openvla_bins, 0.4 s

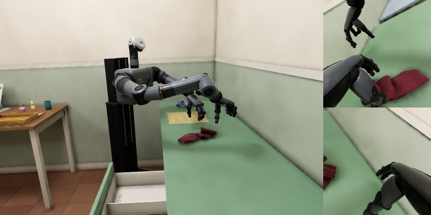R 333 52 1133, 17 93 33, 87 -30 39, 92, tips 17 -7 124, 29 101 125, 6 101 125, -13 41 66. L 202 55 1302, 3 96 28, -69 -18 70, 62, tips 17 -8 124, 27 -86 125, 6 -86 124, -13 -40 66. Base. Camera 1338, -4 -96 -26

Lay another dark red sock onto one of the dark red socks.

128 128 128 127 129 129 245 128 128 128 128 128 128 128 128 128 128 128 128 106 156 72 128 119 127 164 128 128 128 128 128 128 128 128 128 128 128 128 128 128 128
